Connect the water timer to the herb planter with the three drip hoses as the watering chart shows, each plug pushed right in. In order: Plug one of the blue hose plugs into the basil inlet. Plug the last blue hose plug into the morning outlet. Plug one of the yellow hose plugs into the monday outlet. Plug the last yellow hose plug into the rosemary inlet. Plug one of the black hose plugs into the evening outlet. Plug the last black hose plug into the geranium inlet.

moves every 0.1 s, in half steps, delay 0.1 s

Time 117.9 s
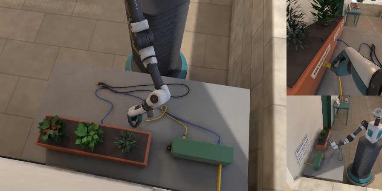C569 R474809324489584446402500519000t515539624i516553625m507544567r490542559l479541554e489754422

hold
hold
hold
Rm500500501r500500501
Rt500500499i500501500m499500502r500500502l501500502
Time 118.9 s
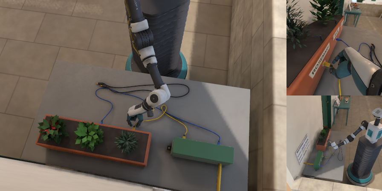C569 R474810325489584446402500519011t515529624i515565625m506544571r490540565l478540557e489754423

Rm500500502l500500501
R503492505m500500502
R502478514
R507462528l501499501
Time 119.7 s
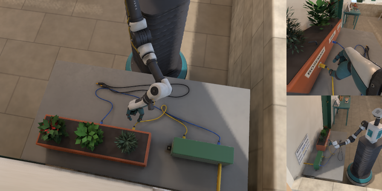C569 R475802333490584446402500519015t515526624i515568625m506544574r490540566l479539560e486761431

R508476530
hold
R501496502
hold
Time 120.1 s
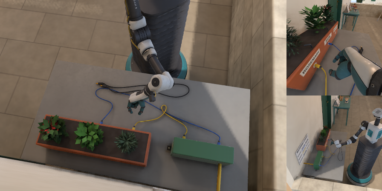C569 R477797339489584446402500519015t515526624i515568625m506544574r490540566l479539560e485765436

hold
hold
B500500499
B499501490
B496503475
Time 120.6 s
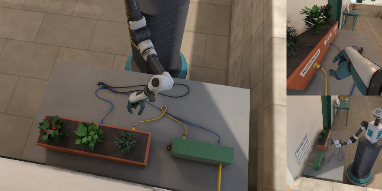C569 R476797339489584446402500519015t515526624i515568625m506544574r490540566l479539560e485765436

B494504459
B492506446
B491507438
B490507436
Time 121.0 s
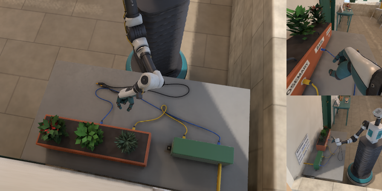C569 R458797347483584448405500531015t515526624i515568625m506544574r490540566l479539560e478765443

B491506440
B493506448
B495504462
B497502479
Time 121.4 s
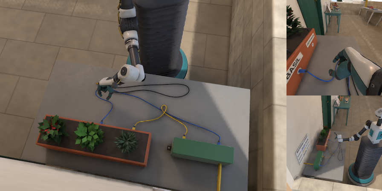C569 R432797364474584452412500547015t515526624i515568625m506544574r490540566l479539560e469765454

hold
hold
hold
hold
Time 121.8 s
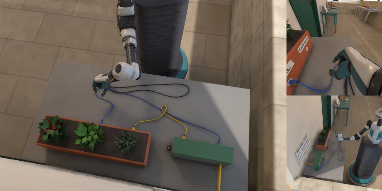C569 R427797368472584453414500550015t515526624i515568625m506544574r490540566l479539560e468765457

hold
R500494509505486497500
R495492513513472494500
R493492517516466492500
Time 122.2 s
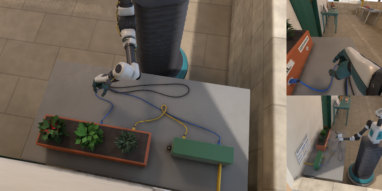C569 R427797368474584453412500548015t515526624i515568625m506544574r490540566l479539560e467765458

R491492518517464494500
R492494520518464496500
R492494520518464496500
R493496519518464496500
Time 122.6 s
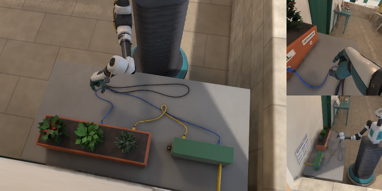C569 R426796371489591459403500525015t515526624i515568625m506544574r490540566l479539560e461768464

R493496517517464498500
R493498517518464500500
R493498517518464500500
R493498517519466502500
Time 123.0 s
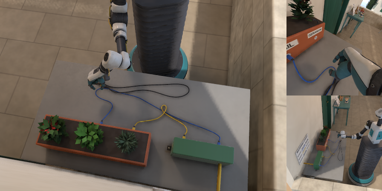C569 R425797375500595469400500500015t515526624i515568625m506544574r490540566l479539560e455769469

R493498517519466502500
R493500517517464503500
R494500516518464505500
R494502516517464507500
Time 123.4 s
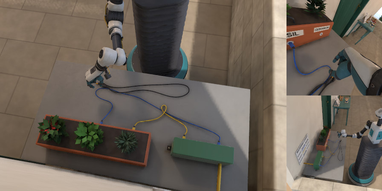C569 R423797379505598482403500475015t515526624i515568625m506544574r490540566l479539560e449769472

R494500514517466507500
R494502516517466507500
R494502516515464508500
R494504516514464511500
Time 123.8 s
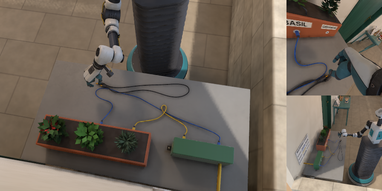C569 R421798382502600496412500452015t515526624i515568625m506544574r490540566l479539560e444769475

R494504516514464511500
R496504515514464511500
R496504515512464512500
R497506517513466514500
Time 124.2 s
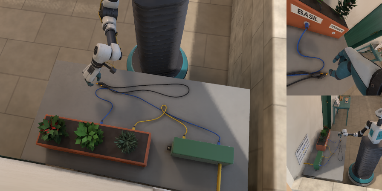C569 R420799385495600505427500432015t515526624i515568625m506544574r490540566l479539560e440769479

R497506517511466514500
R497506517510464515500
R496506515510464515500
R496508515508464516500
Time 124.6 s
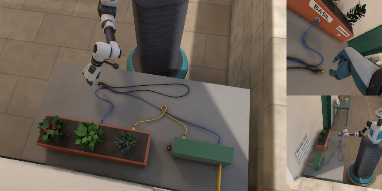C569 R418801389483598511446500416015t515526624i515568625m506544574r490540566l479539560e438769483

R498508514508466516500
R499510516506466517500
R499512516506464517500
R500512513504464518500
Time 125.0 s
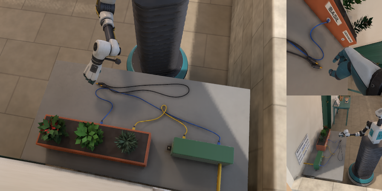C569 R417803392469594510468500405015t515526624i515568625m506544574r490540566l479539560e436769489

R501512511503466516500
R502510508502470514500
R502508504502476513500
R501502502499486507500
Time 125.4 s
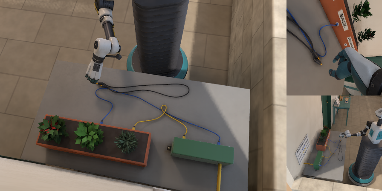C569 R416806394457590504492500400015t515526624i515568625m506544574r490540566l479539560e434768495

R501500502499494503500
hold
hold
hold
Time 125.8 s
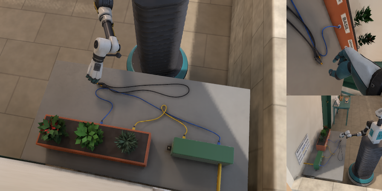C569 R416807394453588501498500400015t515526624i515568625m506544574r490540566l479539560e433768497

hold
R504498498
R503498496
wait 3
R513522498500500513500
